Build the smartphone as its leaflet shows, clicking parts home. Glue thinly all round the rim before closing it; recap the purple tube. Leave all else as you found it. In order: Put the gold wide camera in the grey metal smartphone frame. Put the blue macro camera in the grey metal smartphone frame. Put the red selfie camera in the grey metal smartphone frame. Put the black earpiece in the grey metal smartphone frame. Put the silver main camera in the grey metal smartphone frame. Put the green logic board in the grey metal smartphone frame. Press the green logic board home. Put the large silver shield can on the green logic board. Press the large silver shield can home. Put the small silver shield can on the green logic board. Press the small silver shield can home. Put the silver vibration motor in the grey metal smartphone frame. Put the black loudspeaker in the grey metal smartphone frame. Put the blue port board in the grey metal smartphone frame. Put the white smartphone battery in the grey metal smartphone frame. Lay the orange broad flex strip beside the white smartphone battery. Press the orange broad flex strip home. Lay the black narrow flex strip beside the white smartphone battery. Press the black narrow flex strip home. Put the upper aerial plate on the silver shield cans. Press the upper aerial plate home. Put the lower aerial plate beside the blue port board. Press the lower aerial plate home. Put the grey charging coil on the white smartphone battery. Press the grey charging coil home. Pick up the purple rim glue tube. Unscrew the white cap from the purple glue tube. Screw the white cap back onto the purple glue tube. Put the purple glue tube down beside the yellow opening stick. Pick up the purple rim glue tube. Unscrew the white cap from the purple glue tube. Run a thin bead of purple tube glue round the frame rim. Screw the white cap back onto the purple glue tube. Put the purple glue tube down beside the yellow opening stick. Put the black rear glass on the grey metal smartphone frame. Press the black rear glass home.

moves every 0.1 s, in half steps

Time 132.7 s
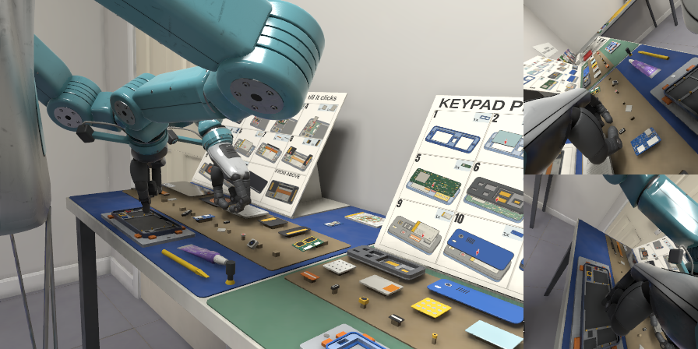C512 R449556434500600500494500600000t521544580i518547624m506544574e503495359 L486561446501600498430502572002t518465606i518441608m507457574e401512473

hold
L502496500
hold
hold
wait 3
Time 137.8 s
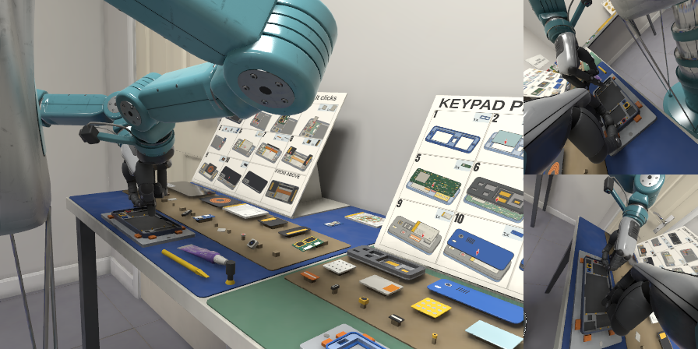C512 R453556430500600500494500600000t521544580i518547624m506544574e505494354 L439563456501600498437502577000t517463606i519446608m507456569e355512487

hold
hold
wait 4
L500504498500498500500
L500508498500496500500
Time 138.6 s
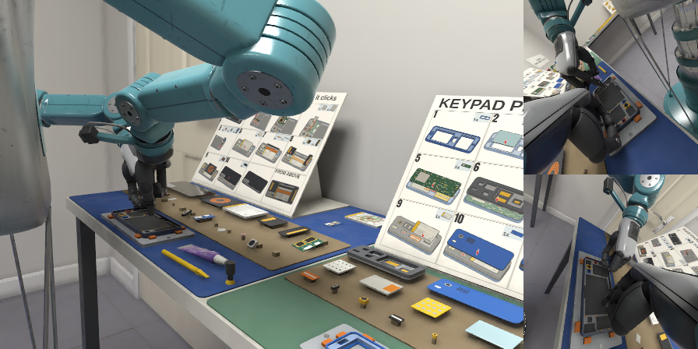C512 R453556430500600500494500600000t521544580i518547624m506544574e505494354 L439563455501600498436502577000t517463606i519446608m507456569e355512487

L500508498
hold
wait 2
Lt500499500i500501500
Lt501500500i500501500
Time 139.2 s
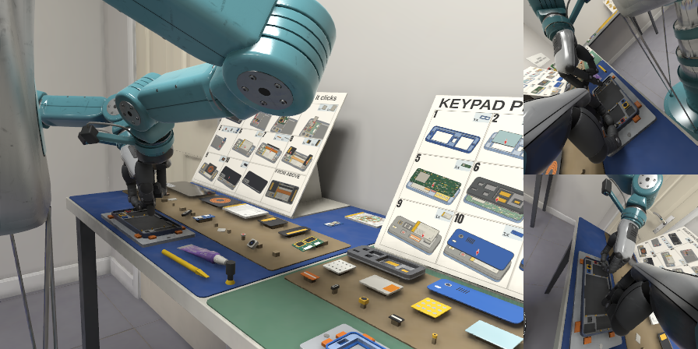C512 R453556430500600500494500600000t521544580i518547624m506544574e505494354 L439564455501600498435502576000t517463606i519446608m507456569e355512486

Lt500501500i500499500
Lt500502500i500498500
Lt500503500i500497500
Lt500501500i499496500m500500502
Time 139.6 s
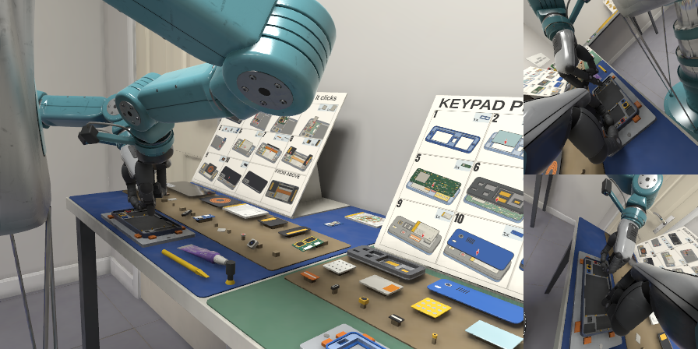C512 R453556430500600500494500600000t521544580i518547624m506544574e505494354 L439564455501600498435502576000t517465606i519445608m507456569e355512487

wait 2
Li500499500m499500502
Li500499500m499500502
Lm500500502
Lm500500502
L500492500m500500502
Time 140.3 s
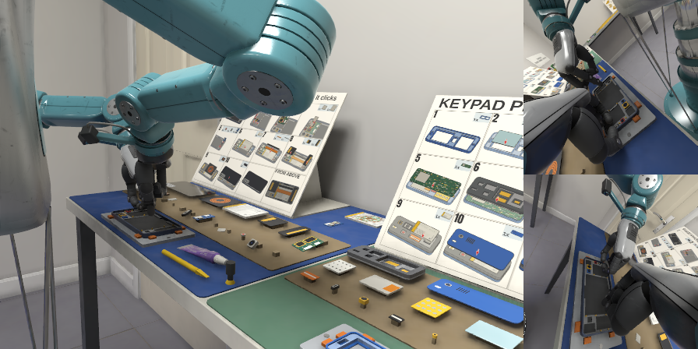C512 R453556430500600500494500600000t521544580i518547624m506544574e505494354 L439564455501600498435502576002t517465606i518441608m506457573e355512487

L500480500
L500472500
L500470500
L500476500
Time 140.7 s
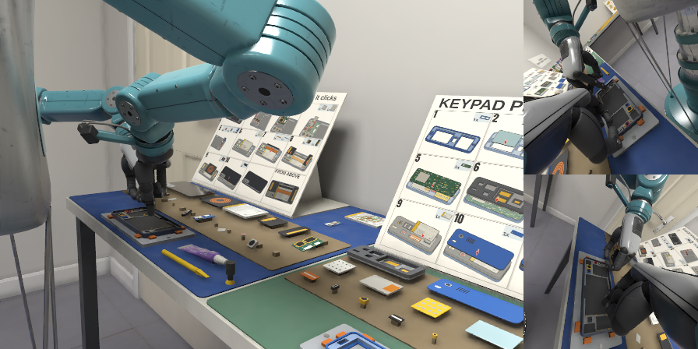C512 R453556430500600500494500600000t521544580i518547624m506544574e505494354 L439559455501600499435502576002t517465606i518441608m506457574e355511488

hold
L500496500
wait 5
Rt500500502i499504501
Rt499498517i498518504
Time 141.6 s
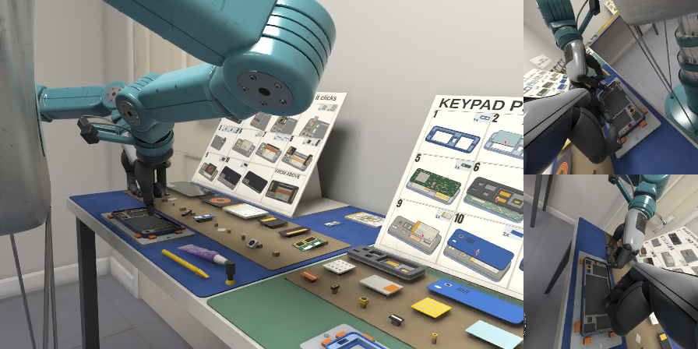C512 R453556430500600500494500600000t521544581i517547624m506544574e505494354 L439558455501600499435502576002t517465606i518441608m506457574e355510488

Rt497482538i497535504
Rt495454541i498546501
Rt496450526i500541497
Rt497461507i500529495
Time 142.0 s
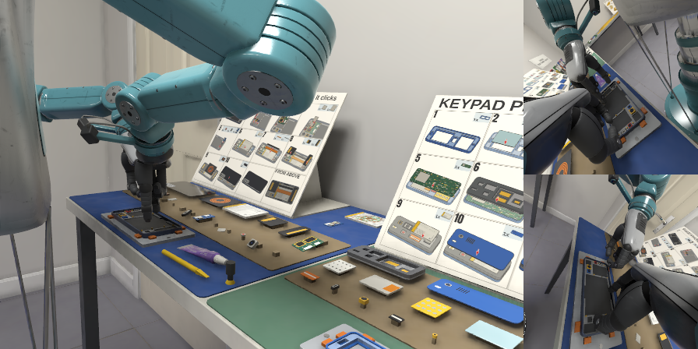C512 R453556430500600500494500600045t516507625i515591628m506544574e505494354 L439558455501600498435502576002t517465606i518441608m506457574e355510488

Rt499481498
Rt499492498i500506498
hold
hold
Lt504498501i499497502m500500501
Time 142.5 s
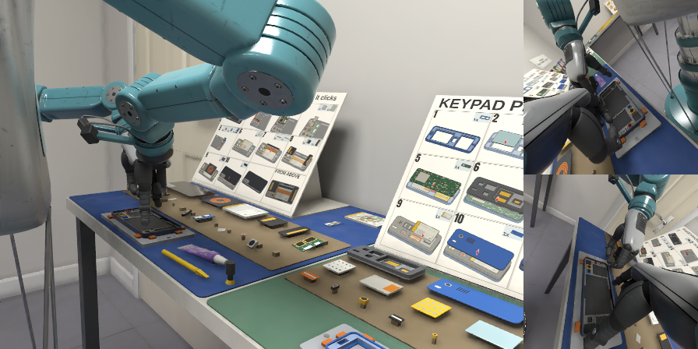C512 R453556430500600500494500600071t515488623i515604624m506544574e505494354 L439558455501600498435502576002t517465606i518441608m506457574e355510488

Lt524487502i498480509m499498517
Lt541471495i498448508m498473544
Lt542456482i505429493m496422545
Lt523449470i509440481m499394509
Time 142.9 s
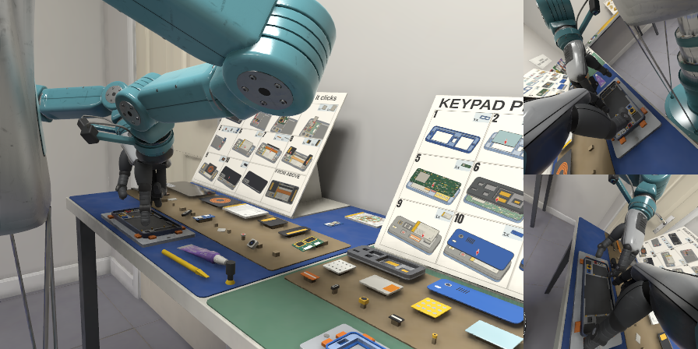C512 R453556430500600500494500600071t515488623i515604624m506544574e505494354 L439558455501600499435502576014t557441604i517393618m504431620e355510488

Lt498455469i506466481
R492498503500498502500i503506498 Lt486471480i504488490m502454474
Ri504512497 Lt488488492i500503503m500478485
Ri505517496 L509492489498500496500t496504504i495525519m498500499
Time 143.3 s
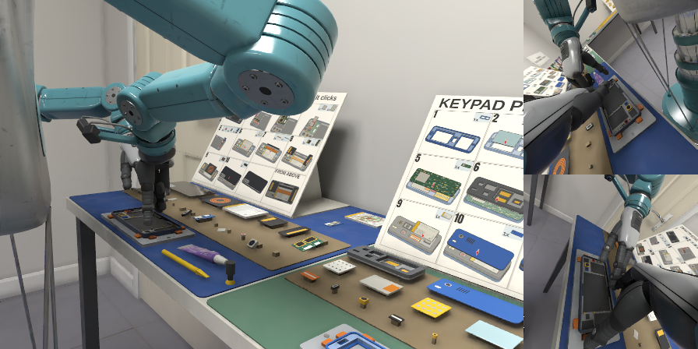C512 R454556430501600500496500600065t515488623i511593627m506543574e505494353 L437559457500600500435500576015t556397574i524361602m506373623e354510489

Ri506519494 Lt497521511i492558527m498549500
Ri507520494 Lt488536512i494577519m500577469
Ri508516494 Lt475545504i498565506m501567451
Ri502504498 Lt473538496i501541496m503533454
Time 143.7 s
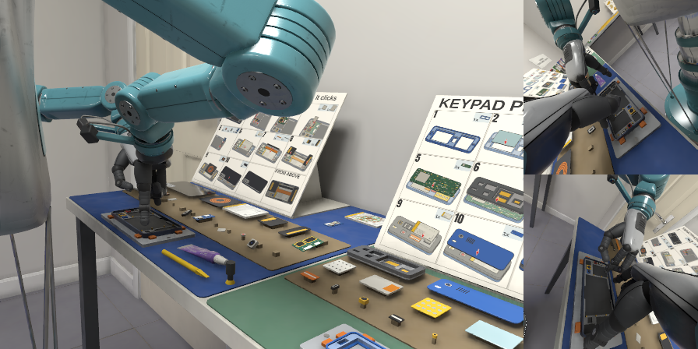C512 R452556430500600500494500600075t515488623i518612622m506544574e505494354 L439558455501600499435502576000t543429587i516436628m505450598e355510488

Ri498496502 Lt480526495i501517496
Ri496495502 Lt489513496i500504499m500501492
Ri497497501 Lt495505498i500502500
R512500495500496500500t500505501i499493502 L494500503500496500500t497502498i500499500
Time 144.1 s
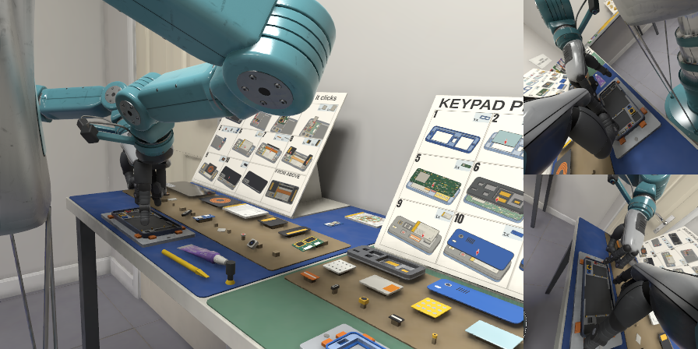C512 R452556430500600500494500600072t515488623i515607623m506544574e505494354 L439558455501600499435502576000t523455581i517451625m506456575e355510488

R531498489500490500500t500511501i500488502 L485498506500490500500i500501500
R556498480500482500500t500511501i500489501 L473498509500480500500
R577496472500474500500t500511500i500488498e533430454 L461498512500472502500i500501500
R591494466500468500500t500510495i500488490e536412456 L451498515500468502500
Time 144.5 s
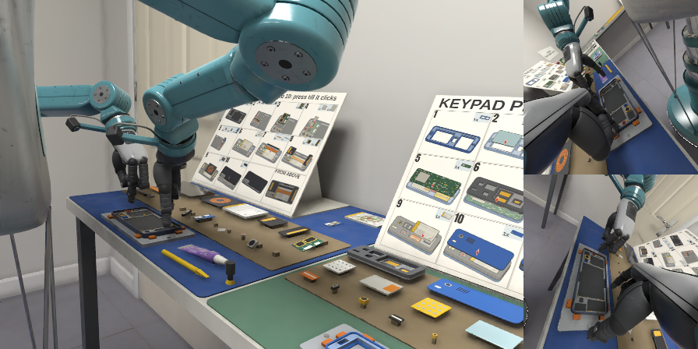C512 R463556426500600500481500598053t515500624i515592625m506544574e510485347 L433557457501600499426501567000t521455580i517451625m506456574e347508488

R599494466500466502500t500512487i500486483e531400467 L448496518500466500500
R589494469500470502500t501512483i501489485e521404486 L453498515500468500500
R570494479500478502500t501509487i501490492e513416505 L465498512502476502500
R552496482500484500500t501510493i501490498e506430519 L473500509502482502500
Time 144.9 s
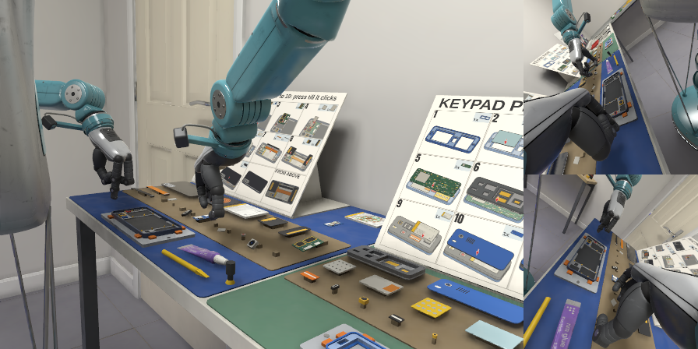C512 R481554420499600501461499592030t516515609i516576608m506544574e514466343 L424557460501600500413501549000t521455580i517452625m506456574e334502488

R547498485500486500500t500510498i501489500e503450510 L477500508500484500500
R545496487500486498500t501511499i501495500 L477498506500484500500
R529498491500490500500t501509500i501495500 L469498509500480500500
Rt500504500i500499500 L463498512500476502500
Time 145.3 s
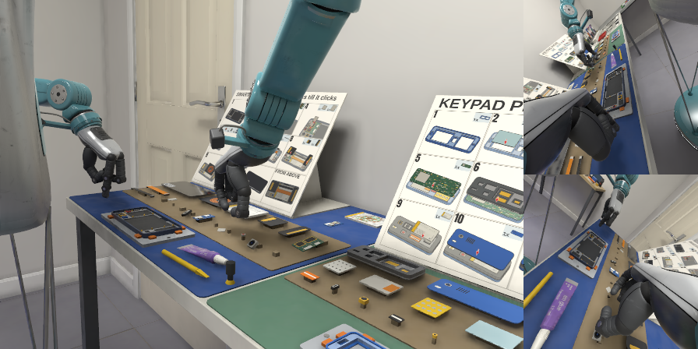C512 R489554418499600501453499588013t517527607i517567608m506544574e515462342 L418557461500600500407501537000t521455580i517452625m506456574e327497488

Rt499495499i500496499m500500498 L465498512500478502500
Rt500496500i500498500m501500500 L475498507500484500500
Rt501502500m500500501 L486500503500492500500
Rt501503500m500500501
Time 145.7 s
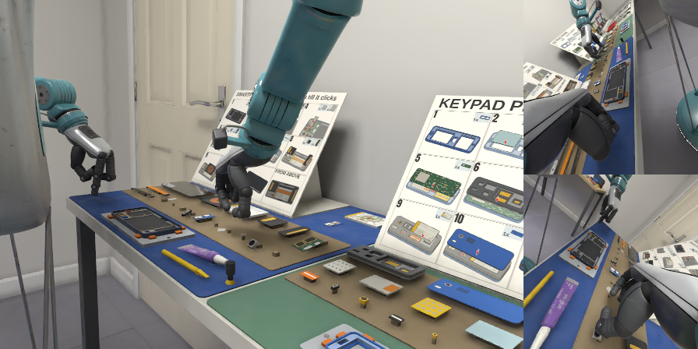C512 R489554418499600501453499588013t517525607i518564608m507543574e515463342 L413556463500600500403500526000t521455580i517452625m506456574e322492487

Rt500505500
Rt500501499i500498499m500500499
Rt500501500i500500499m499500500
R504500498t500501500m500500501
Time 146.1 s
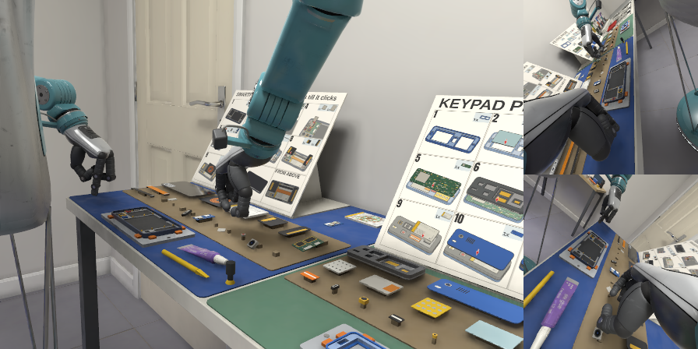C512 R489554418499600501453499588009t517529606i518563607m506543574e515463342 L413556463500600500403500526000t521455580i517452625m506456574e322492487

R531498489500490500500i500501500m500500501
R560500480500480500500
R554510478500482502500
R529522489500490500500
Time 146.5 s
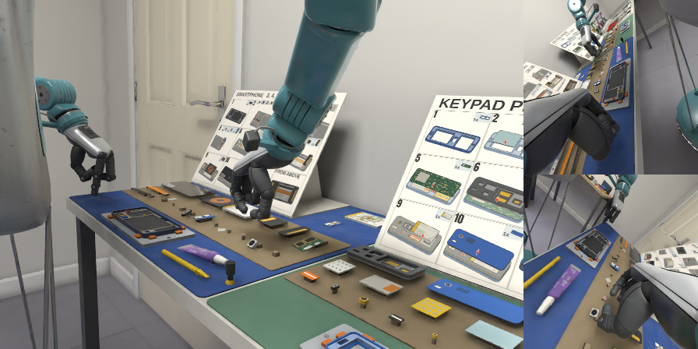C512 R498554415499600501444498583008t517530607i518564607m506543575e514469335 L413556463500600500403500526000t521455580i517452625m506456574e322492487

R508520497
hold
R500502500
hold
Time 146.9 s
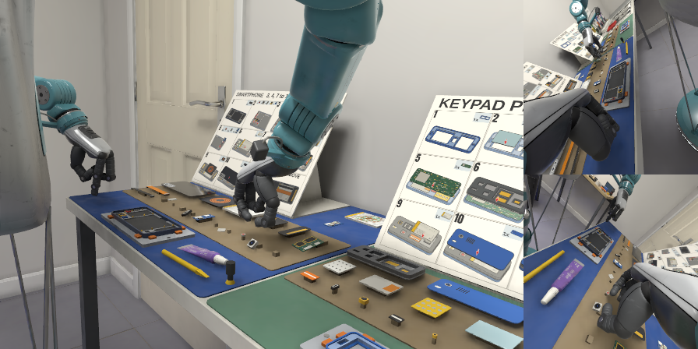C512 R499557414499600501443499582008t517530607i518564607m506543575e514471336 L413556463500600500403500526000t521455580i517452625m506456574e322492487

hold
hold
hold
R500504498507500489500e502488496
R500506498516498478500
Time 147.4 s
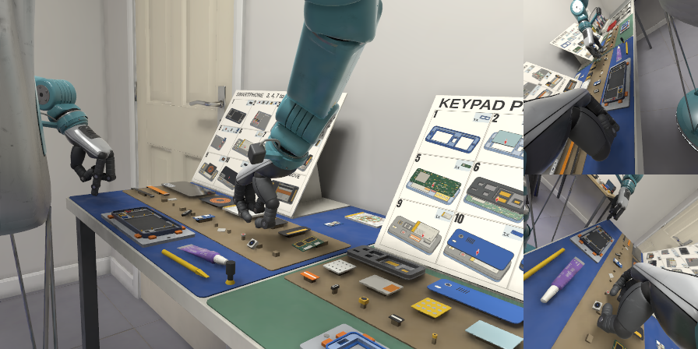C512 R499558414504600504443499582008t517530607i518564607m506543575e514470335 L413556463500600500403500526000t521455580i517452625m506456574e322492487

R498506498519498472500
R496506496519498472500e501482490
R494506499519498474500
R494506499518498478500
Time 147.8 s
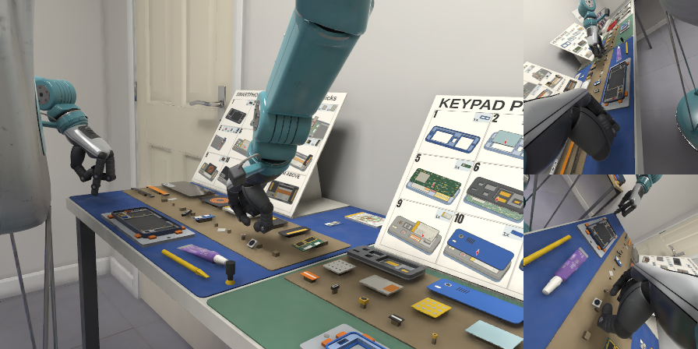C512 R499559414523596518442499581008t517530607i518564607m506543575e514468333 L413556463500600500403500526000t521455580i517452625m506456574e322492487

R496506498516498478500
R500508498517498474500
R500508498521498470500
R500510498523498467500
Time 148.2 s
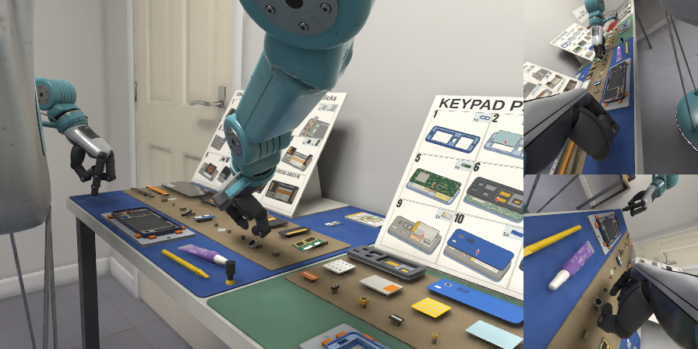C512 R499560415539587531440499580008t517530607i518564607m506543575e509480322 L413556463500600500403500526000t521455580i517452625m506456574e322492487

R500512498523498469500
R502520498516498480500
R502528498507500491500
R500524500
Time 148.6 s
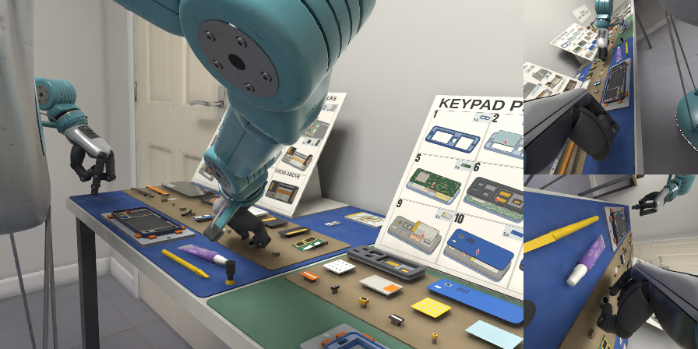C512 R500564415548579538440498580008t517530607i518564607m506543575e503491316 L413556463500600500403500526000t521455580i517452625m506456574e322492487

hold
hold
hold
Rt500505500i500495501
hold
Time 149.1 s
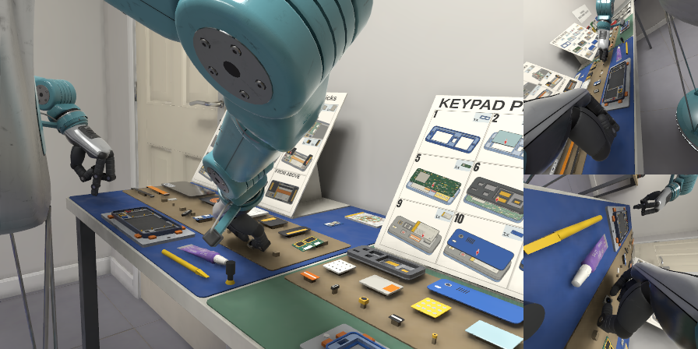C512 R500565415549579538440498580007t517531607i518563608m506543575e503492316 L413556463500600500403500526000t521455580i517452625m506456574e322492487

Ri500495500
Ri501494500
Rt500498499i500498499m500500499
Rt501499498i501497498m500500497
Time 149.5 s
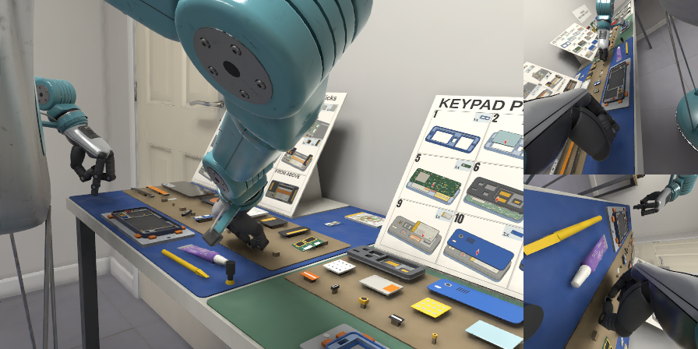C512 R499565415549579538440498580003t517533607i518559609m506543574e503492316 L413556463500600500403500526000t521455580i517452625m506456574e322492487

Rt501502498i501497498
Rm500500497
Rm500500497
Rt500502499m500500497
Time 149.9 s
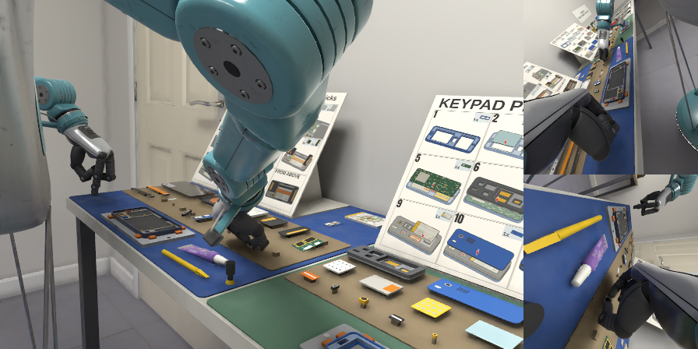C512 R500565415549579538440498580003t518533607i519558608m506543570e503492316 L413556463500600500403500526000t521455580i517452625m506456574e322492487

Ri500497499
R500498500 L500500502
R500480502 L495500509
R496460502498500500500 L488498517502498500500
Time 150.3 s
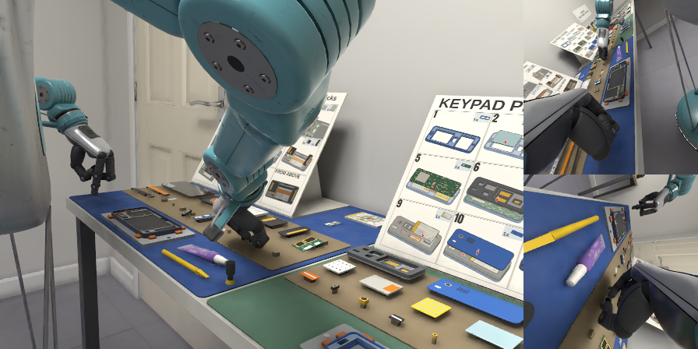C512 R500562415549579538440498580003t518533607i518558609m506543569e503491315 L412556464500600500403500526000t521455580i517452625m506456574e322491487

R471456515495500507500 L484498520
R441466532489498513500 L488498515500500500500
R418480547486498520500 L493500509
R407492550482498522500
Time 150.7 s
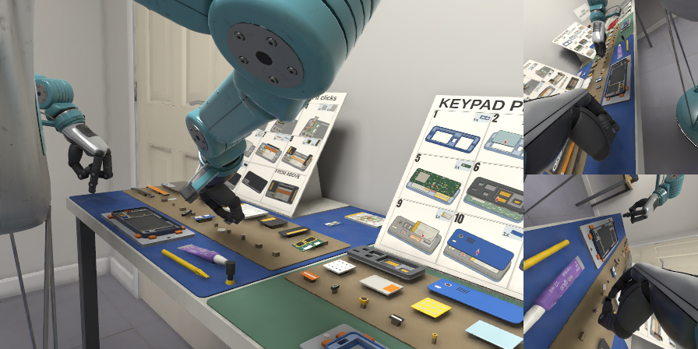C512 R486556421540586532439499579003t518533607i518558609m506543569e506489322 L410556467500600500403500526000t521455580i517452625m506456574e320486489

R403498550482498522500e509516590
R403498552482498522500
R405498554482498522500
R405498552482498524500
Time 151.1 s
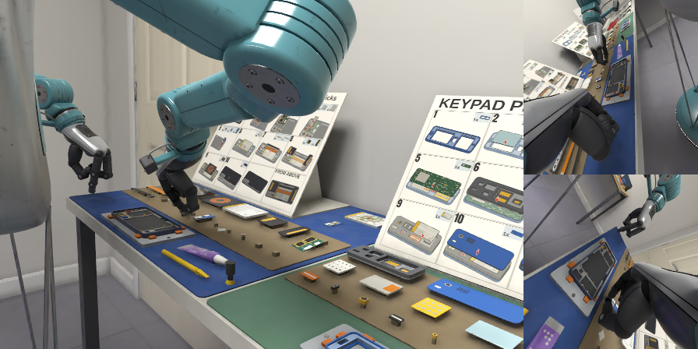C512 R465556432525595520438500579003t518533607i518558609m506543569e507493342 L410556467500600500403500525000t521455580i517452625m506456574e320486489

R405498552484498524500
R405498552484498522500
R405498552484498522500
R405500552484498522500
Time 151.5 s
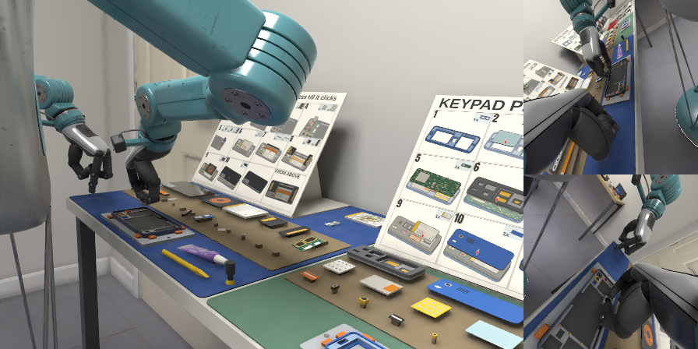C512 R445556442510599509437499578003t518533607i518558609m506543569e501497361 L410556467500600500403500526000t521455580i517452625m506456574e320486489

R412508547484498522500e460510581
R428516540488498517500
R456528525493498511500
R481534510 L500498500
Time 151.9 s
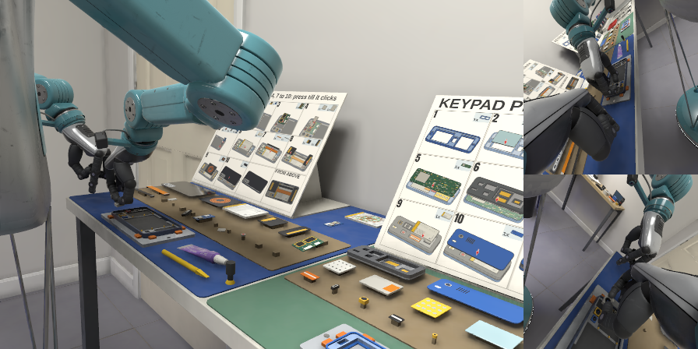C512 R432561448499600501436499577003t518533607i518558609m506543569e493500374 L410556467500600500403500525000t521455580i517452625m506456574e320486489

R498526500
hold
hold
hold
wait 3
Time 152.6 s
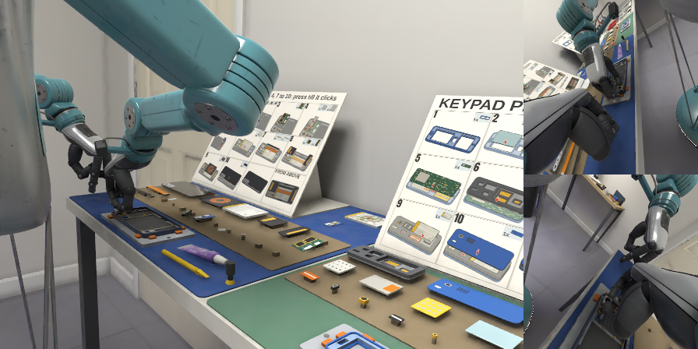C512 R432563448499600501436499577003t518533607i518558609m506543569e491501374 L410556467500600500403500526000t521455580i517452625m506456574e320485489

R502502502495500509500
R502504502490500517500
R504506502486500522500
R502506502488500521500
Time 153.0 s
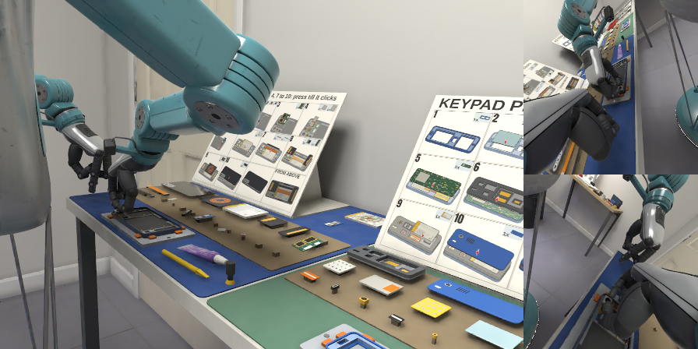C512 R432564448490599495436497577003t518533607i518558609m506543569e492501375 L410556467500600500403500526000t521455580i517452625m506456574e320485489

R502504502493500513500
hold
hold
hold
Rt500501500i500499500
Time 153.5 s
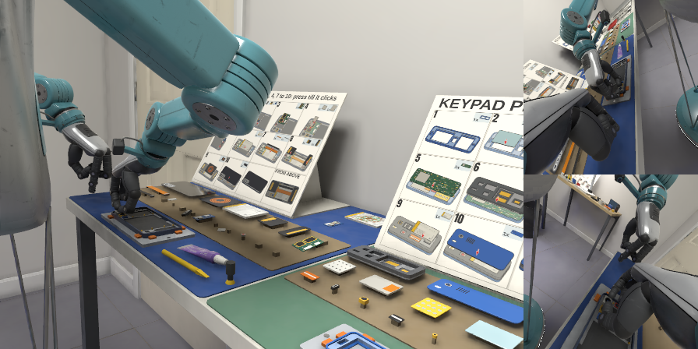C512 R432564448484598492436496577003t518533607i518558609m506543569e491501375 L410556467500600500403500526000t521455580i517452625m506456574e320485489

Rt500499500i500501500
Rt500498500i500502500
Rt500497500i500503500
Ri500505500m500500502
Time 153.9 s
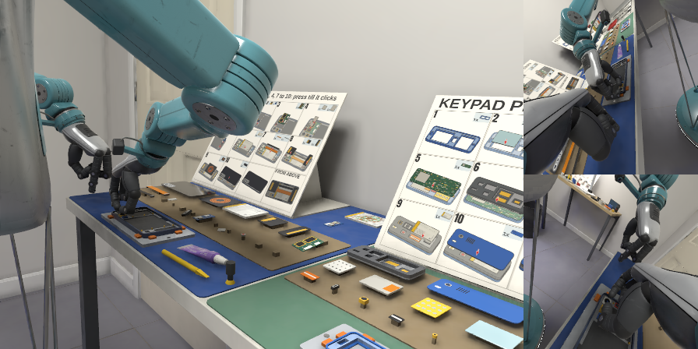C512 R432564448484598492436496577006t518531607i518561609m506543569e491501375 L410556467500600500403500526000t521455580i517452625m506456574e320485489

Rt500499500i500504499m500500504
Ri499502499m500500504
Rm500500503
Rm500500502
hold
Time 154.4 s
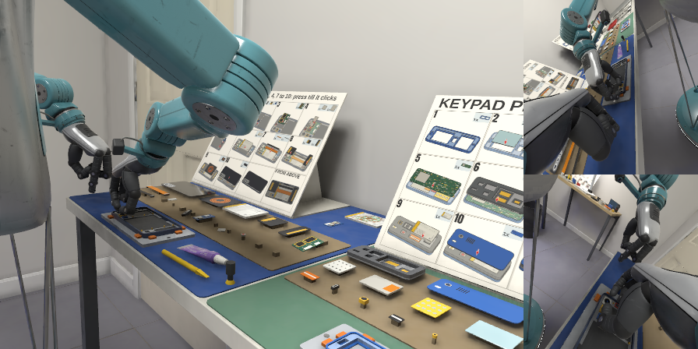C512 R432564448484598492436496577008t518530607i518564608m506543573e491501375 L410556467500600500403500526000t521455580i517452625m506456574e320485489

R500498500
R500496500
R500486500
R500476500
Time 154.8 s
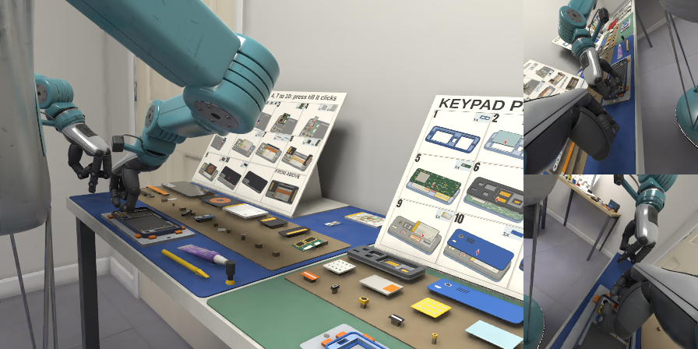C512 R432562448484598492436496577008t518530607i518564608m506543574e492501375 L410556467500600500403500526000t521455580i517452625m506456574e320485489

R500470500
R500472500
R500482500
hold
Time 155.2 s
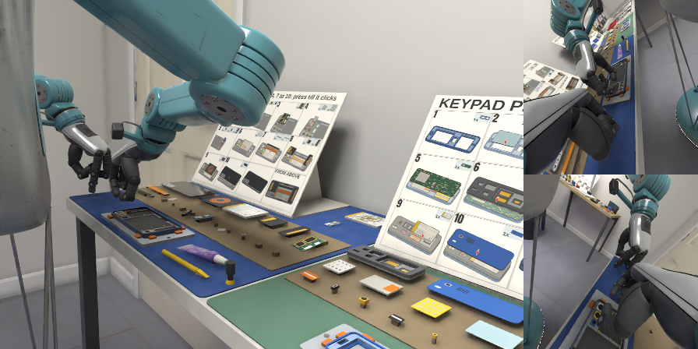C512 R432558448484598492436496577008t518530607i518564608m506543574e493499375 L410556467500600500403500526000t521455580i517452625m506456574e320485489

hold
hold
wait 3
R521500494500502500500t499494501i499505500 L514502499
R547500485502502496500t499491501i499509499 L532502497
